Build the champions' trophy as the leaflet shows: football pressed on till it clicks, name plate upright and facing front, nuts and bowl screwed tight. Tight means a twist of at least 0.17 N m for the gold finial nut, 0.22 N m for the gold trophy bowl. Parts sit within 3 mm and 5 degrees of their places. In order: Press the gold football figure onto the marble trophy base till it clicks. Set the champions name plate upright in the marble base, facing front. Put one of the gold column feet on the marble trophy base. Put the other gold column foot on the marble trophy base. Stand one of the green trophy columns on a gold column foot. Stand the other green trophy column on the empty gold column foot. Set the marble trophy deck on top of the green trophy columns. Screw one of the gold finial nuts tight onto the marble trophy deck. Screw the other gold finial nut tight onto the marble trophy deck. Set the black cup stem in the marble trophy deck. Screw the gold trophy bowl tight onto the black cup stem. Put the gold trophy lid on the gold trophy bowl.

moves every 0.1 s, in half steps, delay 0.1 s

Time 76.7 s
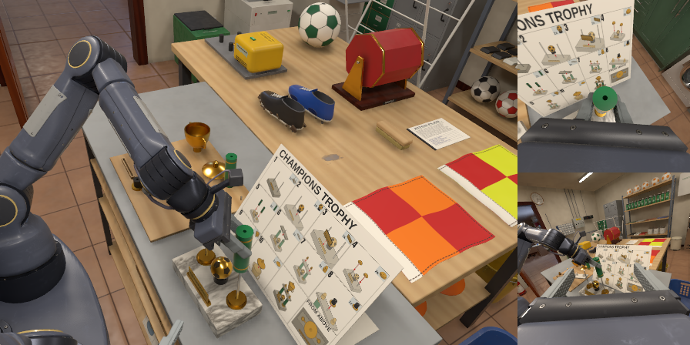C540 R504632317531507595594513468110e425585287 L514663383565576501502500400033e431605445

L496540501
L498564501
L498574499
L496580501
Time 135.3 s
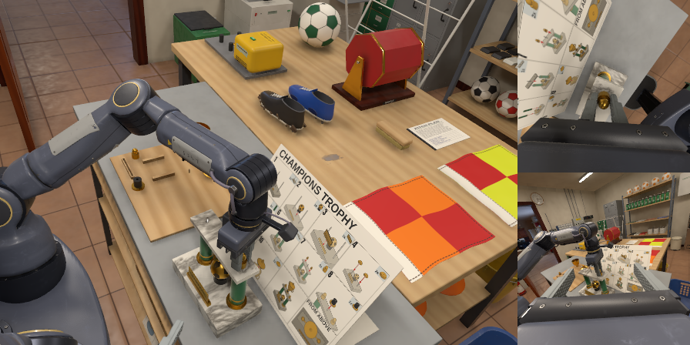C540 R504632317531507595594513468110e425585287 L512677383500600500431500428023e453621434

L496500501500622500500
L496500501498622501500
L496500501500622500500
L496500501500624500500
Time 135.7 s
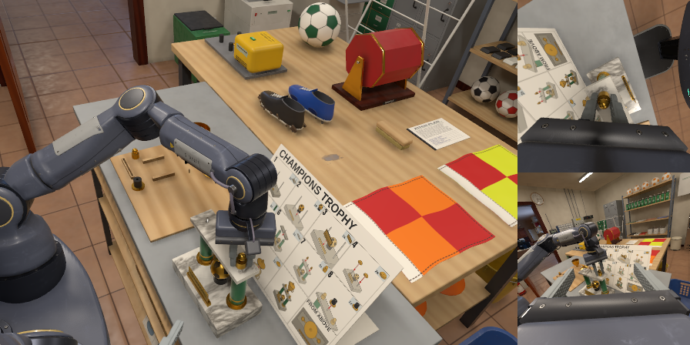C540 R504632317531507595594513468110e425585287 L512677383500600500400500508023e454625436

L496500501500622500500
L496500501501626502500e511526503
L496500501501624502500
L496500501500624500500
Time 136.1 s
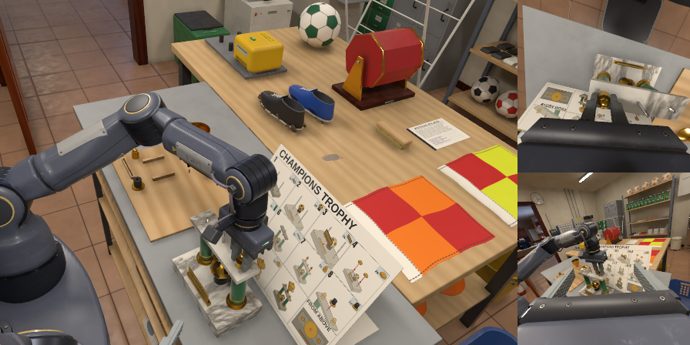C540 R504632317531507595594513468110e425585287 L512677383500600500443500582023e456629437

L496500501500624500510
L496500501500622500500
L496500501500614500500
L498500501500572500500
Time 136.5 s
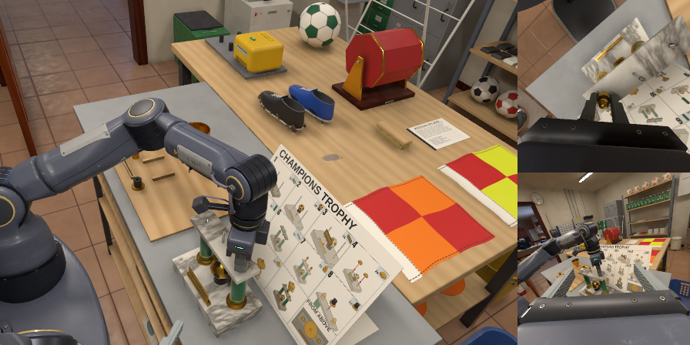C540 R504632317531507595594513468110e425585287 L512677383500600500528500596032e458633437

L498498501500528500500
hold
hold
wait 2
L498498501500450500500e501500498
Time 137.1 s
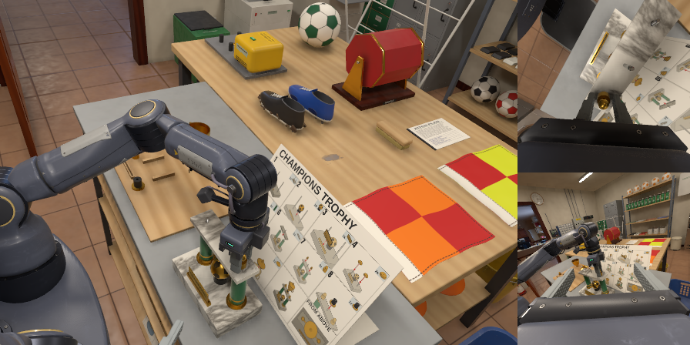C540 R504632317531507595594513468110e425585287 L512677383500600500548500588033e458634438

L498498501500402500500
L496498501500378500500
L496498501500376500500
L496498499500376500500
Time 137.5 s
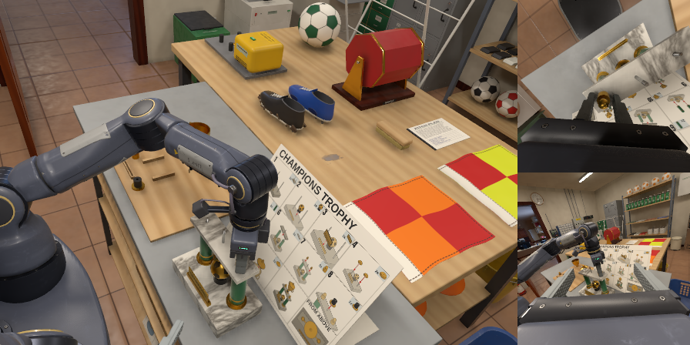C540 R504632317531507595594513468110e425585287 L512677383500600500495500600033e457632437

L498498499500378500500
L498498501500376500500e495486497
L499500502500378500500
L497498503500376500500
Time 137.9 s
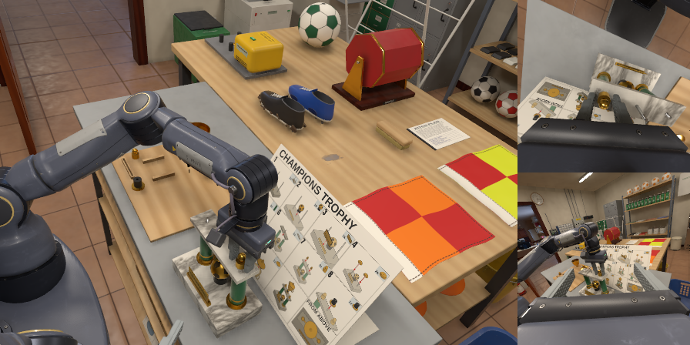C540 R504632317531507595594513468110e425585287 L512677383499600500420499559033e456628436

L496498501499374498500
L496498499499376498500
L498498499500378500500
L498498501500376500500
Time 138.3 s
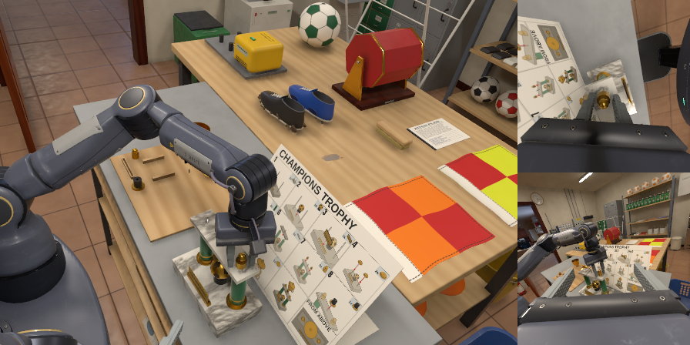C540 R504632317531507595594513468110e426585287 L512677383500600500403500475033e454624436

L498498501500378500500e492484494
L496498501500376500500
L498498501500376500500
L498498501500376500500
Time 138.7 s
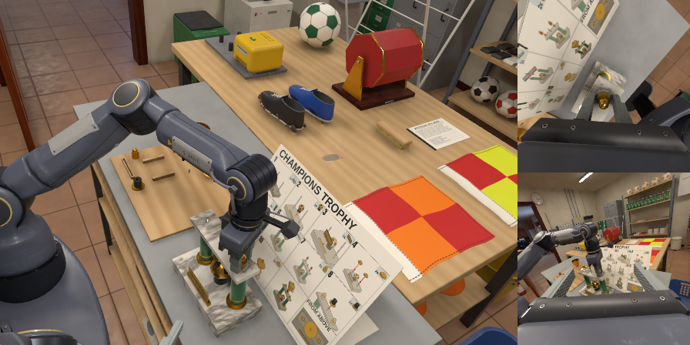C540 R504632317531507595594513468110e426585287 L512677383500600500459499409033e452620434

L496498501500378500500
L496498501500376500500
L498498501502378499500
L498498501502376499500
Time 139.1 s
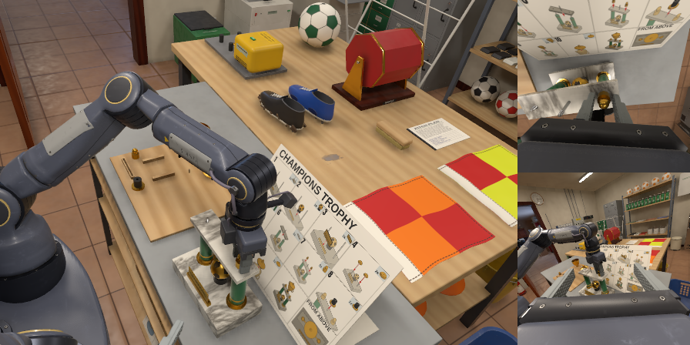C540 R504632317531507595594513468110e425585287 L512677383500600499544499410033e450615431

L498498501499378498500
L496498501499376498500
L497498503500378500467
L496498501500376500500
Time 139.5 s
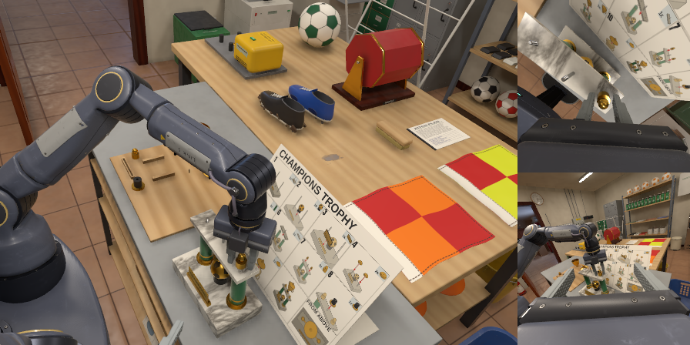C540 R504632317531507595594513468110e425585287 L512677383501600500598499478033e447610428

L498498501500384500500
L496498499500428500500
L496498501500470500500
hold
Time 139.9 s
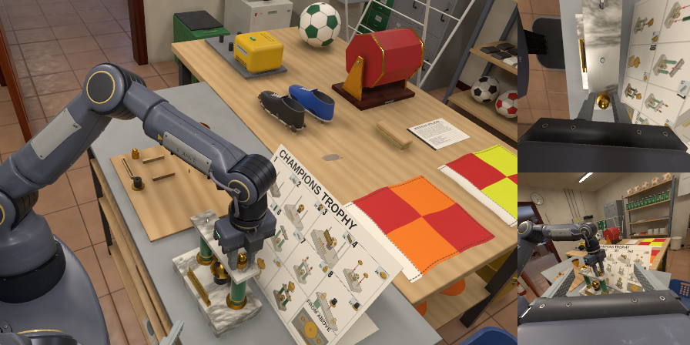C540 R504632317531507595594513468110e426585287 L512677383500600501586500551024e446606423

hold
hold
hold
L496500501500546500500
L496500501500592500500e510520522
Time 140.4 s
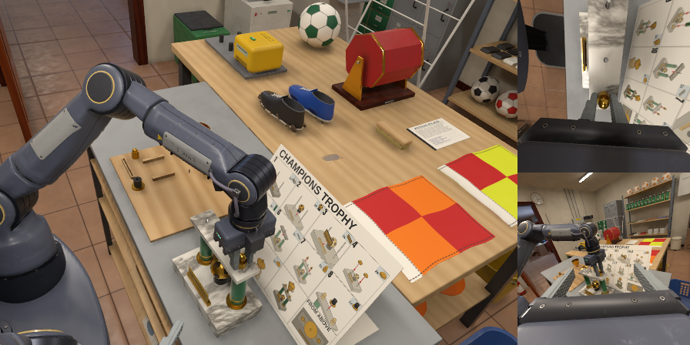C540 R504632317531507595594513468110e425585287 L512677383500600501585500553023e446606423

L496500501500612500500
L496500501500614500500
L496500501500612500500
L496500501500612500500
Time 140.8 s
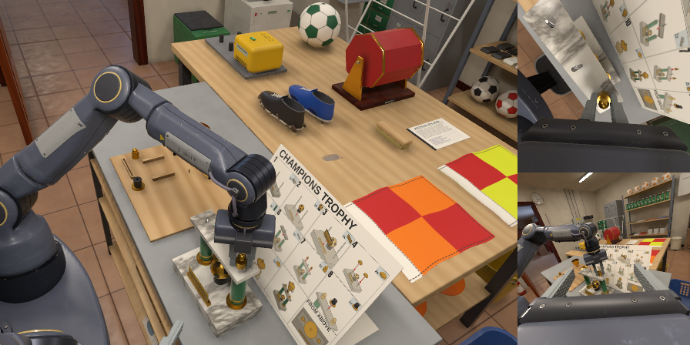C540 R504632317531507595594513468110e425585287 L512677383501600500599500484023e448610427

L498500501500614500500
L498500501500612500500
L498500501500612500500
L498500501500612500500
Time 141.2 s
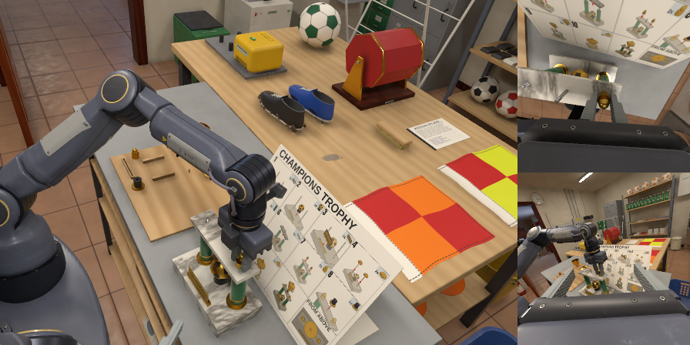C540 R504632317531507595594513468110e425585287 L512677383501600500556500417023e450614431

L498500501500612500500
L498500501500614500500
L498500501500612500500
L498500501500610500500
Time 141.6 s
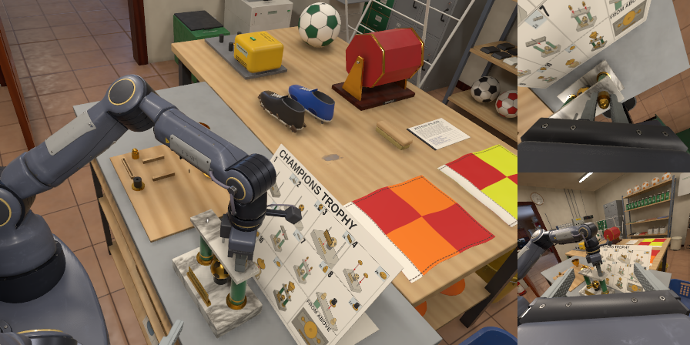C540 R504632317531507595594513468110e426585287 L512677383500600500479500402023e452619433

L498500501500594500500
L498500501500580500500
L498500501500568500500
L498500501500568500500e508520506
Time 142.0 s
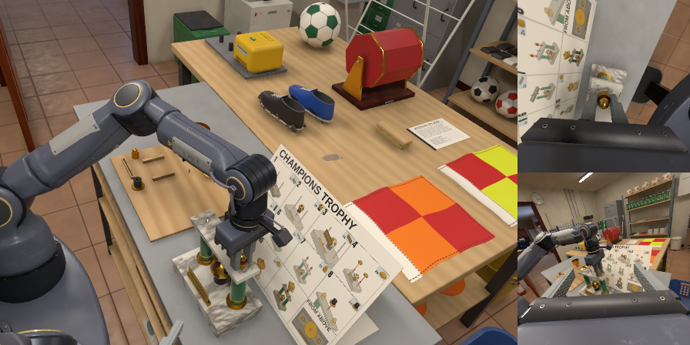C540 R504632317531507595594513468110e426585287 L512677383500600500422500438023e453622435

L498500501500566500500
L498500501500564500500
L498500501500550500500
L498498501500500500500
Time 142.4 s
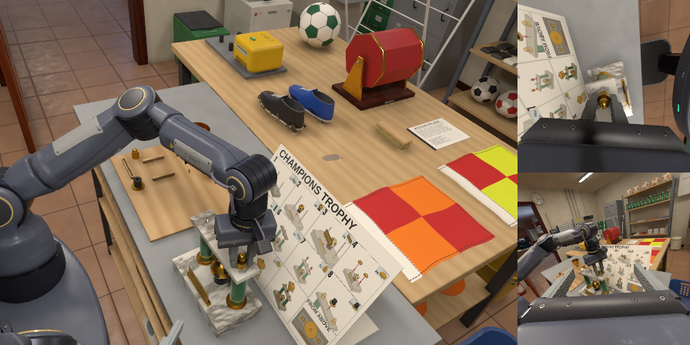C540 R504632317531507595594513468110e425585287 L512677383500600500402500481023e454625436

hold
hold
hold
hold
L498498501500500500500
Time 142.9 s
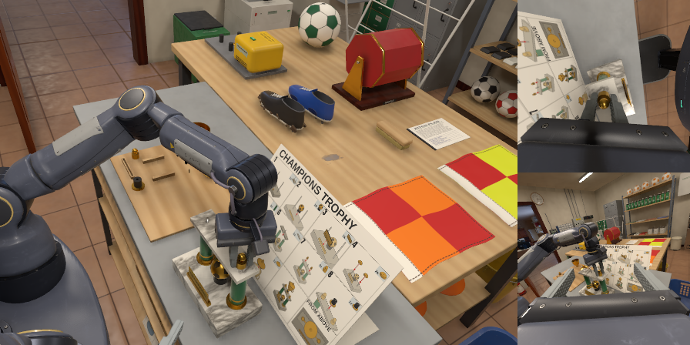C540 R504632317531507595594513468110e425585287 L512677383500600500402500481023e454625436

L498498501500508500500
L498498501500516500500
L498498501500514500500
hold
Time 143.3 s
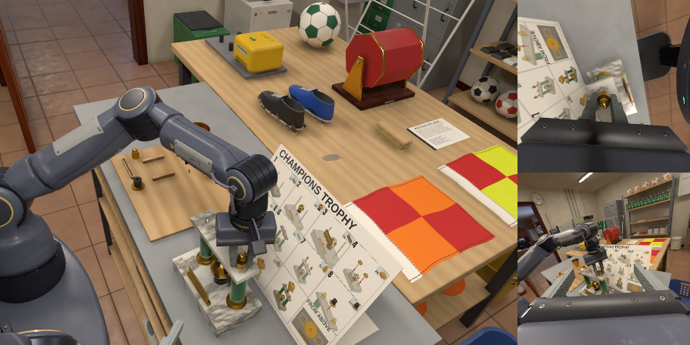C540 R504632317531507595594513468110e425585287 L512677383500600500401500488023e455625436

hold
L498498501500514500500
L498498501500528500500
L498498501500534500500
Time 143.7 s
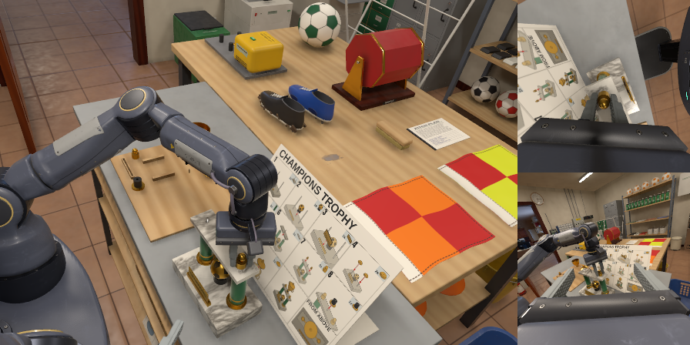C540 R504632317531507595594513468110e425585287 L512677383500600500400500495023e455626436

L498498501500532500500
L496498501500522500500
hold
hold
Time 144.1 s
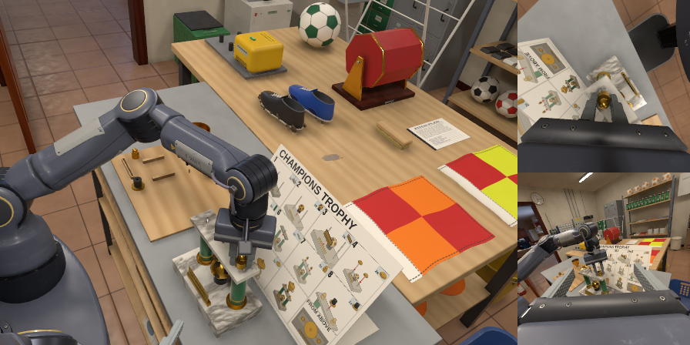C540 R504632317531507595594513468110e425585287 L512677383500600500401500513023e455626436

L496498501500510500500
L498498501500518500500
L498498499500522500500
L498498499499520498500
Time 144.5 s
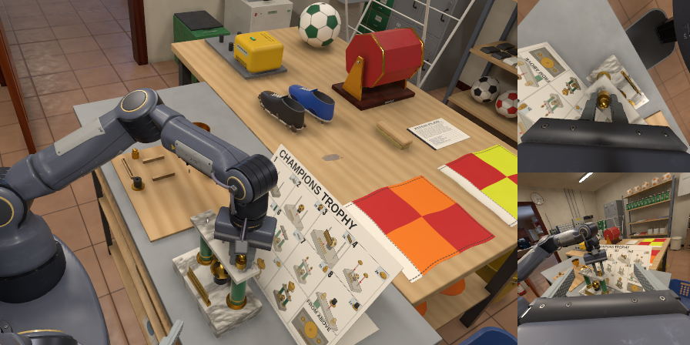C540 R504632317531507595594513468110e425585287 L512677383499600500402499521023e455627436

L496498501499512498500
hold
L496498501500502500500
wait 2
L496498501500514500500
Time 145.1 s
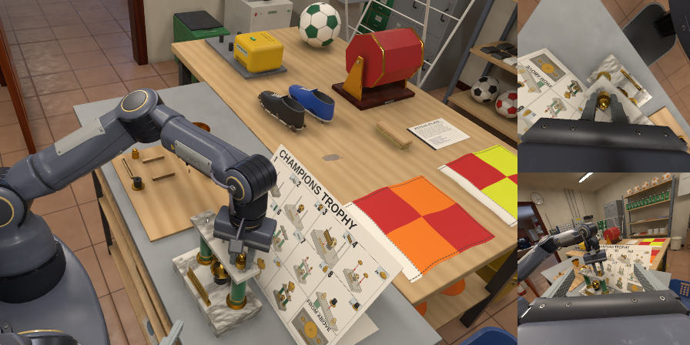C540 R504632317531507595594513468110e425585287 L512677383500600500404500528023e455627436

L496498501500528500500
L496498501500534500500
L496498501500532500500
L496498501500520500500
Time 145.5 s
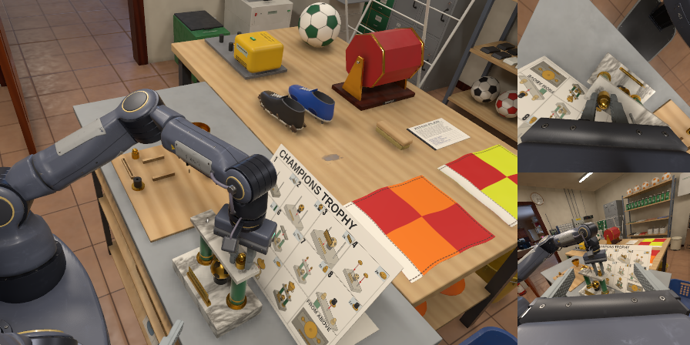C540 R504632317531507595594513468110e425585287 L512677383500600500409500542023e455628437

L496498501500508500500
hold
hold
L496500501500526500500
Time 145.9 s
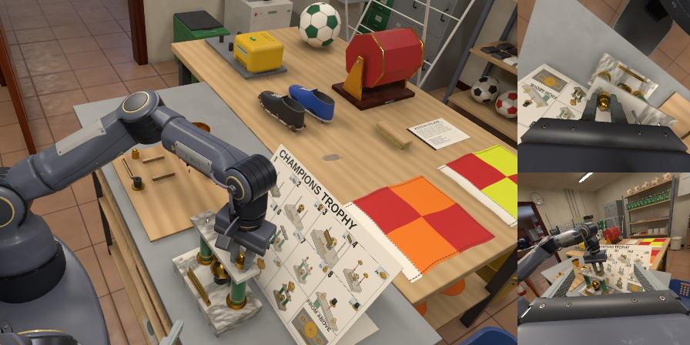C540 R504632317531507595594513468110e425585287 L512677383500600500414500551022e456628437

L496500501500554500500
L496500501500568500500
L496498501500476500500
hold
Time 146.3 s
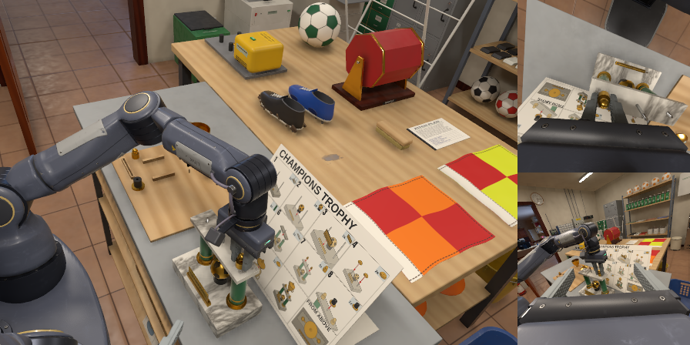C540 R504632317531507595594513468110e425585287 L512677383500600500432500573022e456629437

hold
hold
hold
L498498501500508500500
L498498501500516500500
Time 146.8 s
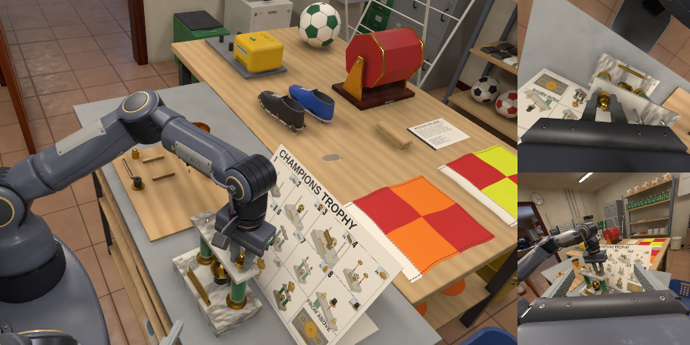C540 R504632317531507595594513468110e425585287 L512677383500600500418500557022e456628437

L498498501500514500500
hold
hold
L496498501499502498514
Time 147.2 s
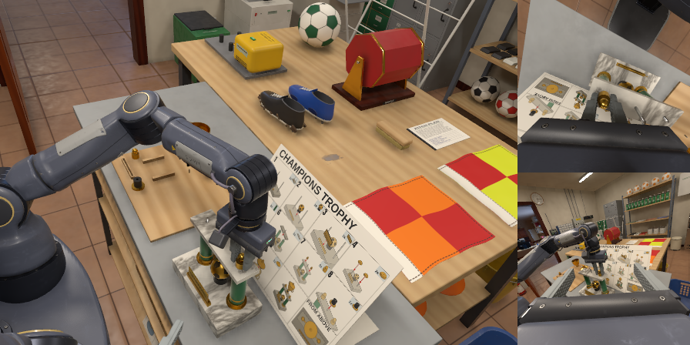C540 R504632317531507595594513468110e425585287 L512677383500600500422500563022e456628437

hold
L496498501500502500500
hold
hold
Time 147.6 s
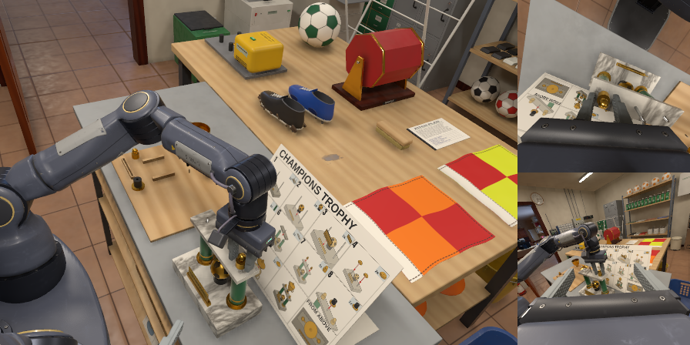C540 R504632317531507595594513468110e425585287 L512677383500600500423500563036e456628437

hold
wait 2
L498480501
L498458501
L495442503500498500500
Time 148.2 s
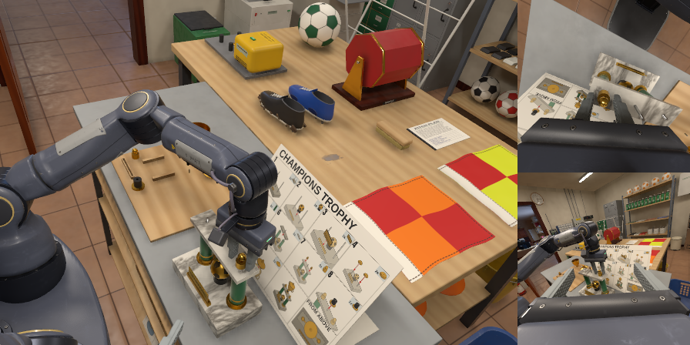C540 R504632317531507595594513468110e425585287 L512675383500600500423500563036e456628436

L490440511500494500504
L480450534500476500500
L468470560500456500500
L459490581500442500500
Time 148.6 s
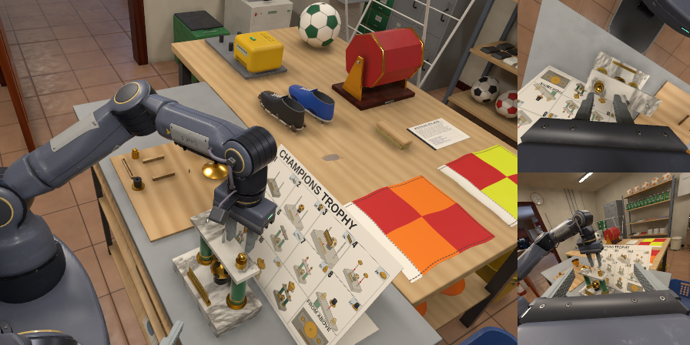C540 R504632316531507595594513468110e425585287 L509664387500600500416500554039e453622436

L453502589500436500500e441486574
L452508591500434500500e436488571
L452508591500432500500
L452508591500434500500
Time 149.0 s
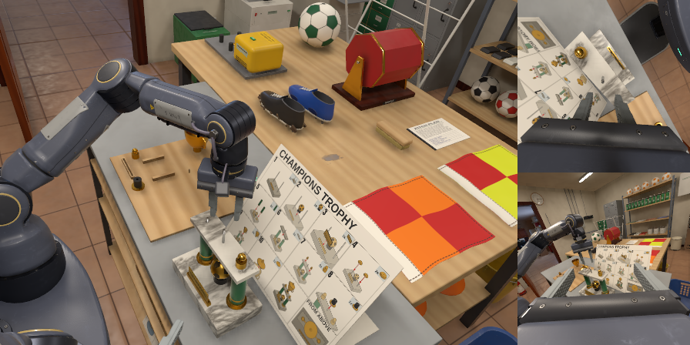C540 R504632317531507595594513468110e426585287 L500665406500600500401500510040e440619451

L451508590500434500500
L452508591500432500500
L453508589501434502500
L450510592501432502500
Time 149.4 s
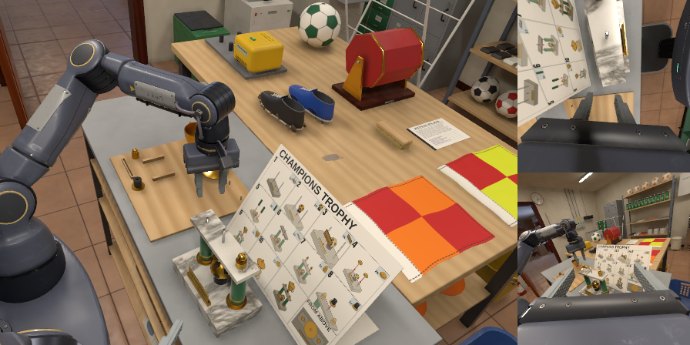C540 R504632317531507595594513468110e426585287 L491666425501600500407501463040e424615461

L449512590500434500500
L449514588500434500500e424488518
L448518584500434500500e429488513
L445522583500432500500e429486506
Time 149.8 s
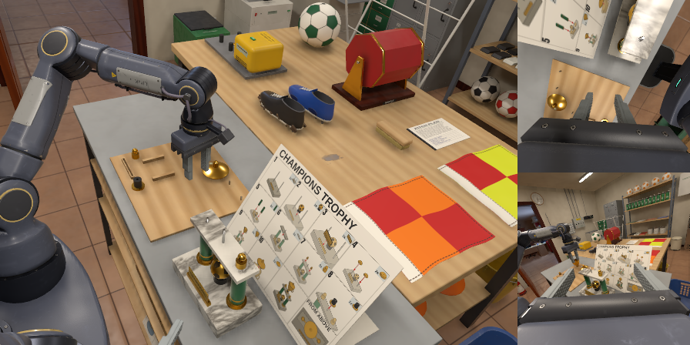C540 R504632317531507595594513468110e425585287 L481670443500600500435500424040e408611466

L443522581500434500500e432482500
L441526580500434500500e435484497
L441528576502434499500
L441530574500434500500
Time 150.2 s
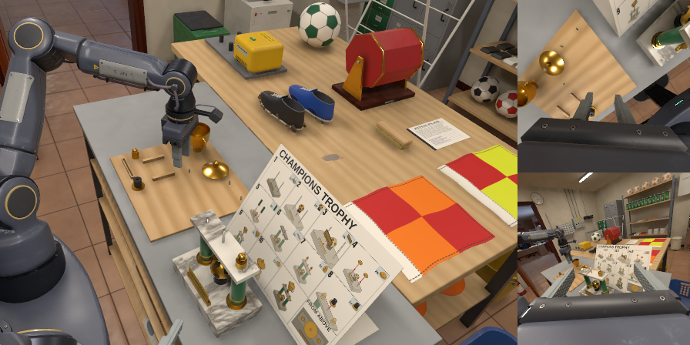C540 R504632317531507595594513468110e425585287 L469675461500600500479500402040e393608466

L438534572500434500500
L437536573500434500500
L436538571501432502500
L436536571501434502500
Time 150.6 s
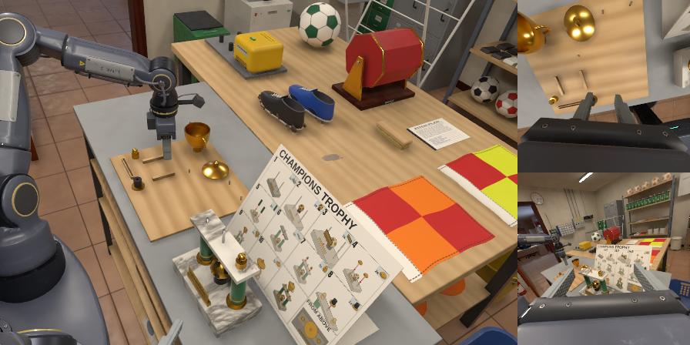C540 R504632317531507595594513468110e426585287 L457682476500600500527500404040e383605464

L436536571502434499500
L437536568502434499500
L436540571500432500500
L438538570500434500500e480514510
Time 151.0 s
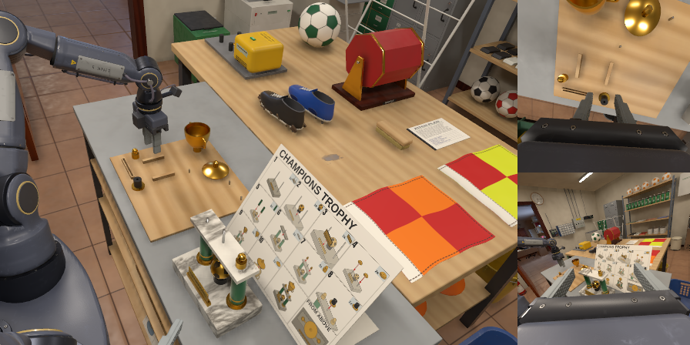C540 R504632317531507595594513468110e426585287 L444690491500600500569500428040e377604463

L436538571502434499500
L437536568502434499500
L441534565500438500500
L454526552500452500500
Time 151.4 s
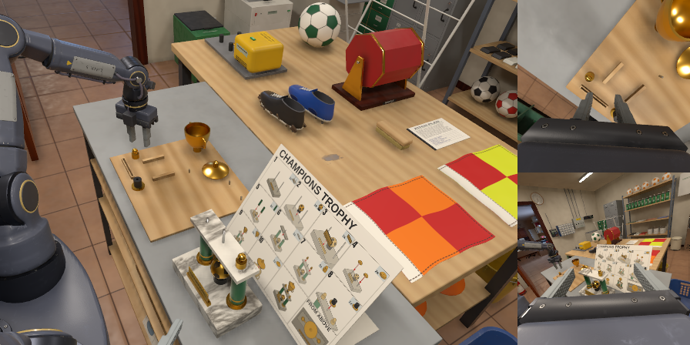C540 R504632317531507595594513468110e425585287 L431699506500600500595500468040e373607465

L468520535501466502500
L482510519502482501500
hold
hold
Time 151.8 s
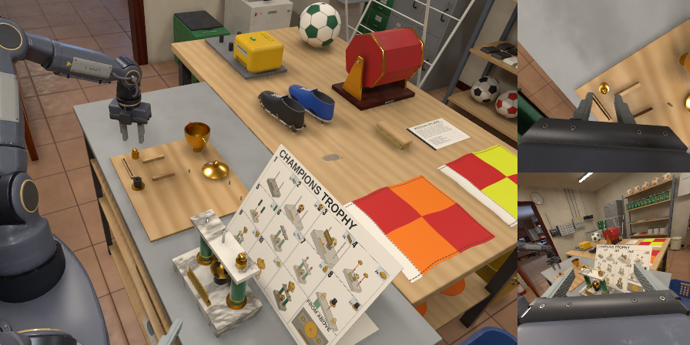C540 R504632317531507595594513468110e425585287 L425702512500600500599500489040e372609467

L499498496500500500500
L499500498
L499516498
L501536498
L501550496
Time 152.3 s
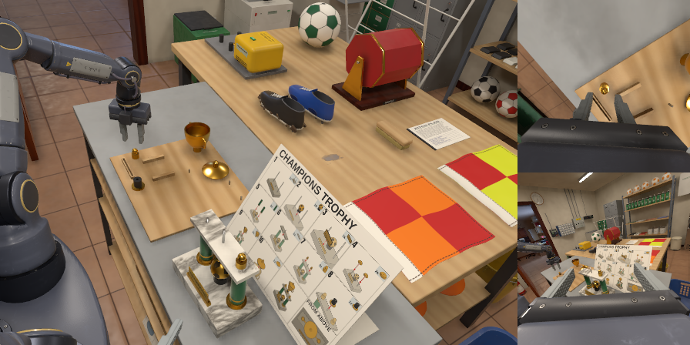C540 R504632317531507595594513468110e425585287 L425703512500600500599500489040e372610467

L501550496
L499546496
L499538498500500500460
L500524500
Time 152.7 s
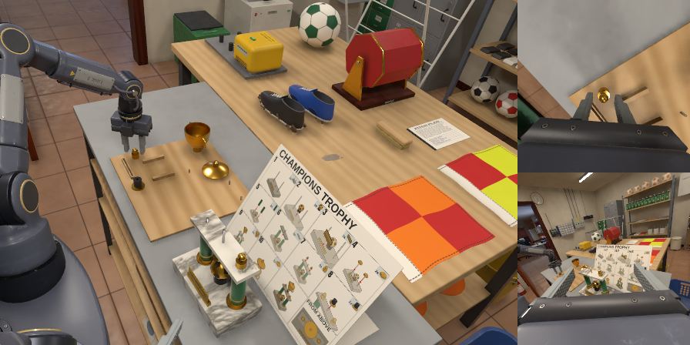C540 R504632317531507595594513468110e425585287 L426714512500600500599500489040e373614471

hold
hold
hold
hold
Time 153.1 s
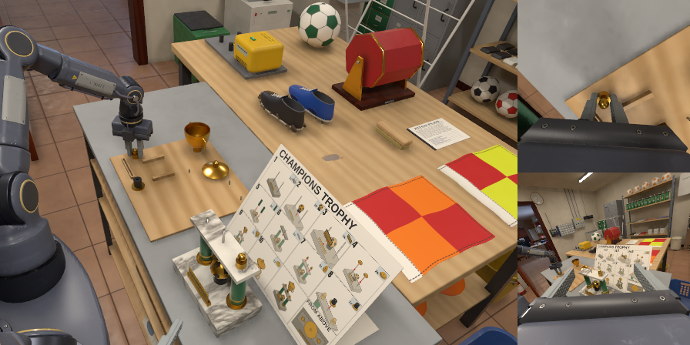C540 R504632317531507595594513468110e425585287 L426717512499600500599500489023e374616472

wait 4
L499498496
L501498496
hold
hold
hold
